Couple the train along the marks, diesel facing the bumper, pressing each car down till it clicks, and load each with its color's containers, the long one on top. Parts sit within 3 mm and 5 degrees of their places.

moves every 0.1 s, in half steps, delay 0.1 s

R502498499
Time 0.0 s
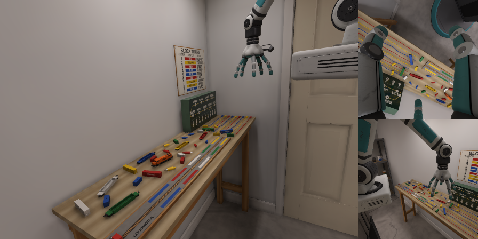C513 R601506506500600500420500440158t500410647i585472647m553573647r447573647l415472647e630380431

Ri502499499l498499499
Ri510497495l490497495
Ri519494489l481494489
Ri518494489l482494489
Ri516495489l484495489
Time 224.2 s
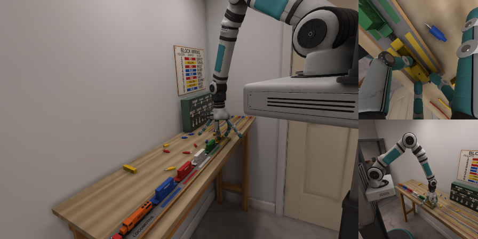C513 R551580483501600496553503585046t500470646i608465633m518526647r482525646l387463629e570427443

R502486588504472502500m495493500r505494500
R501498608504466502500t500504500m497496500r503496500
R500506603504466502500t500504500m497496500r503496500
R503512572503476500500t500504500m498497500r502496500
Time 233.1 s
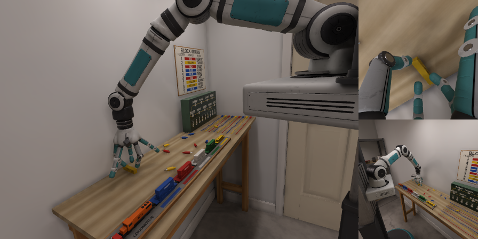C513 R447580420501600500421501562047t500469647i611464631m518525647r481525647l387464629e520448401

hold
hold
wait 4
R504508499500502500500
R504518499500504500500
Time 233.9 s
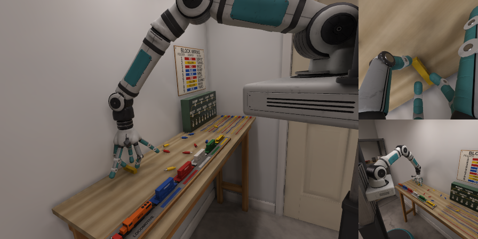C513 R447580420501600500421500561047t500469647i611464631m518525647r481525647l387464629e520448401

R504522499500504500500
R503516500t500502500i502499498m499498500r501498500
R503510500t500506500m497495500r503496500
R503504500r503496500
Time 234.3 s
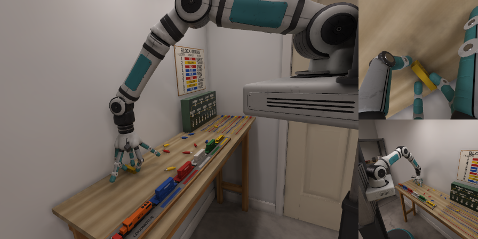C513 R447585420501600500423501563045t500470647i611464631m518525647r482525647l387464629e518452401

R502500499t500506500m497495500r503496500
Rt500506500m496495500r503496500
Rt500506500m496495500r503496500
Rt500504500m496495500r504495500
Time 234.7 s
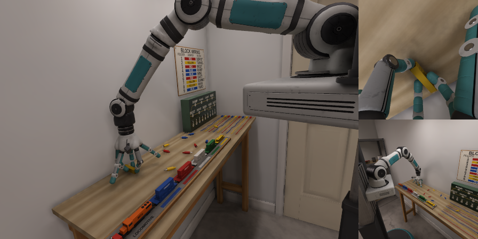C513 R447586420501600500423501563034t500476647i611464631m515520647r485521647l387464629e518452401

Rt500502498i501500499m498498498r502498498l501500501
R503498500t500502498i499500500l503501503
R503496500i499500501r502499498l505501504
R503480500l504501503
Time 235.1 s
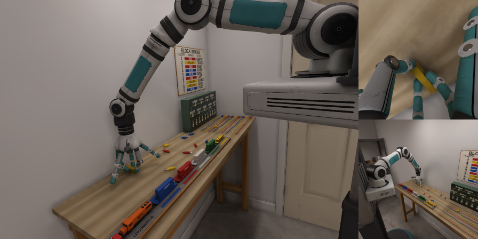C513 R447586420501600500423501563030t500478646i608465633m514518647r485519646l390464631e518452401

R508462501501502502500i501500499l503501502
R533448515501512502500l502501502
R562442532500524500500
R586452547500536500500i498501501l502501502
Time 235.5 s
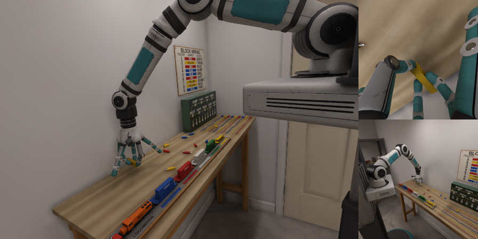C513 R453576423500600500428500570030t500478646i609465633m514518647r485519646l393465634e523441402

R601470555500544500500i497501502
R608482558499546498500
R609486559499544498500
R609490559500544500500
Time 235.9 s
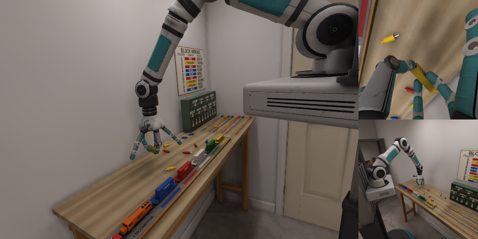C513 R472572434500600500451500587030t500478646i606466634m514518647r485519646l394466635e531432407

R611494558500544500500
R611496558500544500500
R611496558502544499500
R609496559500544497500
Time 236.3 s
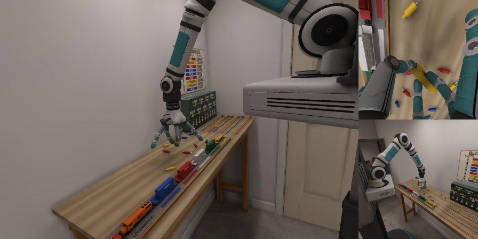C513 R498571448500600500486500599030t500478646i606466634m514518647r485519646l394466635e544422417

R609498559499544498500i499500501m497499499r503499499
R609500559500544500500
R611500558502544499500
R611500558502544499500
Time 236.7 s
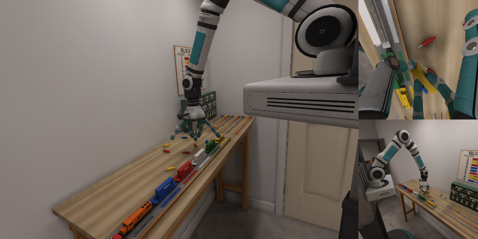C513 R521571461500600499519501598030t500478646i606466635m514518647r486520646l394466635e556419426

R608502558502544499500
R601506555502542499500
R588510547502538499500
R561516530500526500500
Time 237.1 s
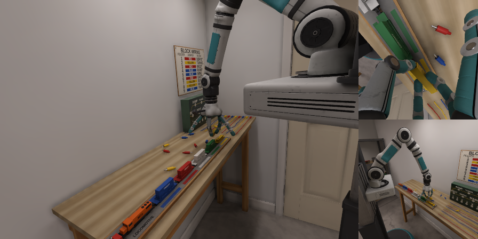C513 R540572471500600500545500589030t500478646i605466635m514518647r486520646l394466635e564418432

R533520515499512498500
R512512506
R503504500502500499500
hold
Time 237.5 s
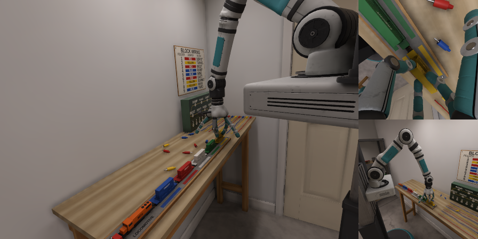C513 R546575475500600499553501585030t500478646i605466635m514518647r486520646l394466635e568421437

hold
hold
hold
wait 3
R496500498496500498500
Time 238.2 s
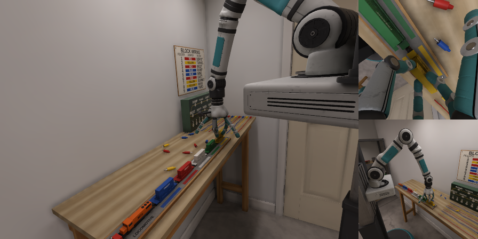C513 R546575475500600500553500585030t500478646i605466635m514518647r486520646l394466635e568420436

R494502499492500496500
R497504500
R500506500
R500508497
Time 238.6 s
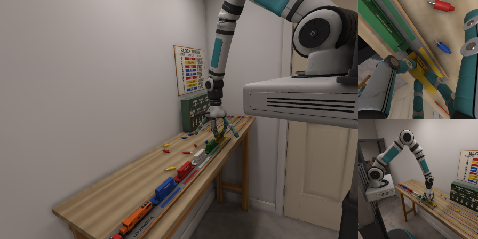C513 R545576474502600496553502585030t500478646i605466635m514518647r486520646l394466635e567422437

R502506499t500501499m498499499r502499499
Rt500501500m499500500r501500500
R503500500t500499500m500501500r500501500
hold
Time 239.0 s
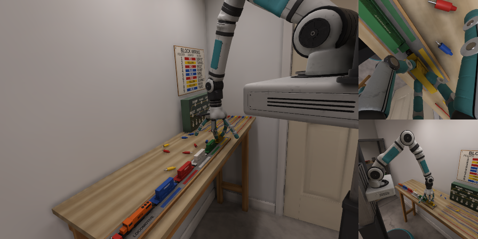C513 R545578474502600496553502585031t500478646i605466635m514519647r485520647l394466635e566423438

Rt500499500m501501500r499501500
R502498499t500498500m501501500r499501500
Rt500496500m502503500r498503500
Rt500493500i502499498m503505500r497505500l498499498
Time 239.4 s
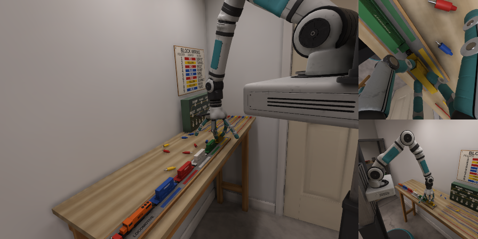C513 R545578474502600496553502585034t500476646i605466635m515520647r484521647l394466635e566423438

Rt500494500i505499496l495498496
Ri506498495r499502500l494498495
Rt500498500
Ri503499497l498499498
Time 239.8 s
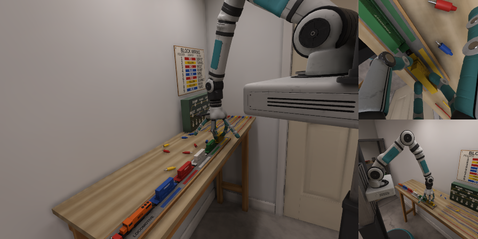C513 R545578474502600496553502585045t500470646i610464631m518524647r482525647l389464631e566423438

hold
Rl498499498
Ri501500499
hold
Rl499500499
R502496499
R502486499
R502474499t500498500m501502500r499501500
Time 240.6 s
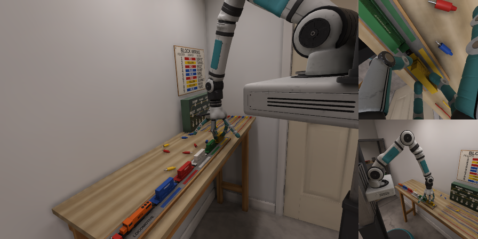C513 R545577474502600496553502585045t500469646i612464629m518524647r482525647l388463630e566423438

R503456498t500495500m503505500r497504500
R505440496t500492500m505507500r495507500
R509422496t500490500m506509500r494509500
R514410492t500489500m507509500r493510500
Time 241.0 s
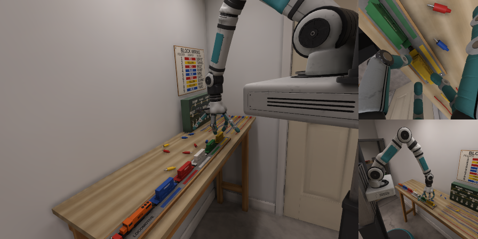C513 R545567474502600497553502585057t500463646i612464629m521529647r479529647l389464631e571414431

R519410489t500488500m507510500r493510500
R521418488t500488500m507510500r493510500
R521432488t500489500m507510500r493510500
R519448489t500491500m506508500r494508500
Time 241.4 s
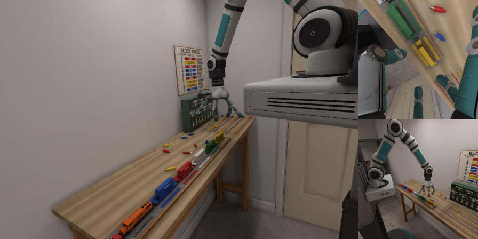C513 R548551472502600497552502585081t500451647i612464629m528539647r472539647l389464631e577406421

R516466491
R511482495
R506492498
hold
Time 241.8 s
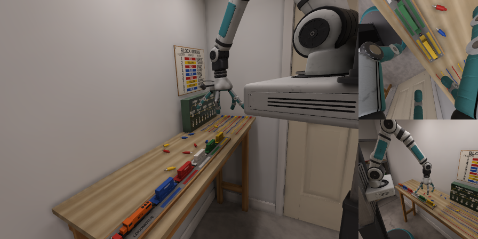C513 R551543470502600496553502585099t500442647i612464629m534546647r466547647l389464631e581402415

R502498499
hold
hold
hold
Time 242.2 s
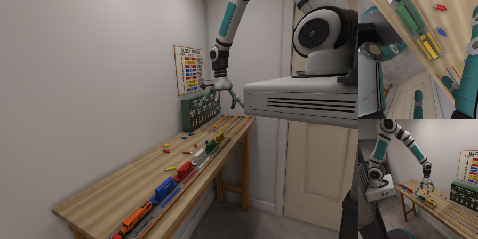C513 R551543470502600496553502585100t500442647i612464629m534547647r466547647l389464631e581402415

hold
hold
hold
hold
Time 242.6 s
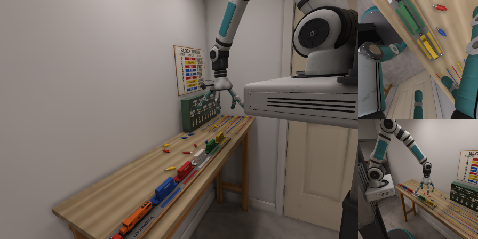C513 R551543470502600496553502585100t500442647i612464629m534547647r466547647l389464631e581402415

done
